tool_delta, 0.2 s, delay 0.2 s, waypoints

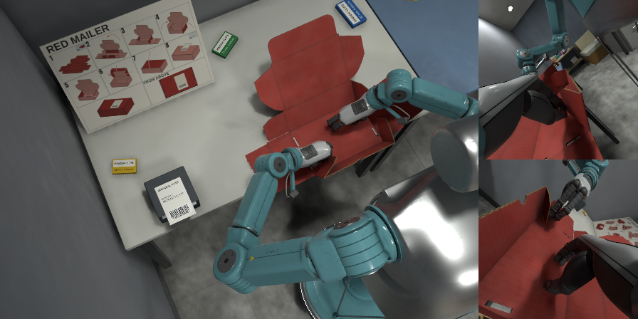R 319 1323 592, -4 99 10, -96 -1 -29, 46, tips 15 16 125, 21 77 125, 4 77 126. L 245 1298 477, 37 91 20, -79 42 -44, 0, tips 15 -40 124, 21 -50 125, 4 -49 125. Base. Camera 2122, 0 94 34, 100 0 0

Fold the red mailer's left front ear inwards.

R502499510498501500486t501506500i500500500m500501500 L500498502500500500501t501496499i499503500m500500500 B500500500
